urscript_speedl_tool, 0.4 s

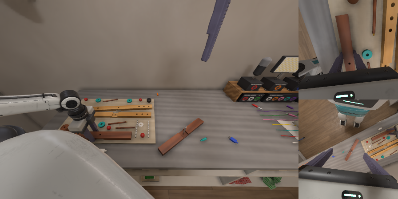R 170 56 165, 0 100 0, -81 0 58, 128. L -304 506 293, 0 100 0, 0 0 100, 39. Base. Head 36 40. Camera 530, 0 64 76, 100 0 0

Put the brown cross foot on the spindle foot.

speedl(in_tool([0.000, 0.000, 0.000, 0.00, 0.00, 0.00]), a=5) # right
rq_move(0) # right
speedl(in_tool([-0.003, 0.000, -0.046, 0.00, 0.00, 0.00]), a=5) # left
rq_move(196) # left
set_base([0.000, 0.000, 0.000])
set_head([0.00, 0.00])
